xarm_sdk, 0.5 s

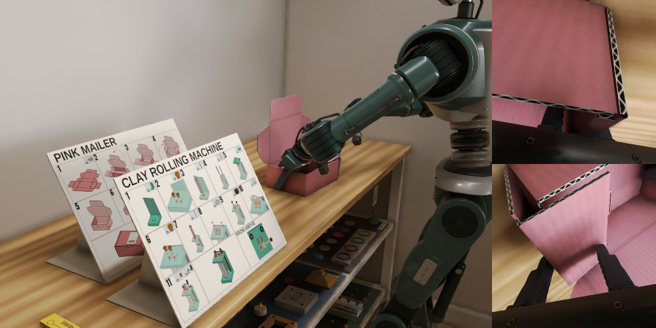R 461 -123 80, 59 28 -76, 12 90 43, 55. L 496 81 24, 52 -4 -85, 14 99 3, 20. Base. Camera -160 1498 570, 46 -84 -30, -87 -49 2
right.set_servo_cartesian([461.0, -122.6, 79.8, 150.5, 29.7, 156.9])
right.set_gripper_position(423)
left.set_servo_cartesian([495.9, 81.4, 24.0, 177.7, 31.3, 171.0])
left.set_gripper_position(156)
base.move(0.0, 0.0, 0.0)

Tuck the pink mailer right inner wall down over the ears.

right.set_servo_cartesian([463.5, -112.9, 71.6, 162.0, 31.5, 162.7])
right.set_gripper_position(375)
left.set_servo_cartesian([492.6, 82.2, 14.2, 177.6, 32.5, 170.9])
base.move(0.1, -0.1, 0.0)
